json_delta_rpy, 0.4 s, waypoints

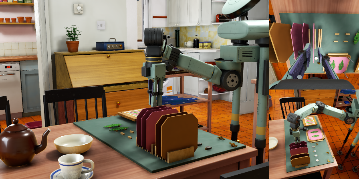R 695 387 946, 1 -1 -100, 39 -92 1, 22. Base. Camera 946 1600 1199, -14 -98 -16, -99 15 -2

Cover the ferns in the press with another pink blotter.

{"arm": {"position": {"x": -0.3, "y": 0.2, "z": -17.3}, "rotation": {"roll": -0.7, "pitch": -0.4, "yaw": 0.3}}, "base": {"forward": -0.1, "left": -0.4, "turn_left": 0.0}}
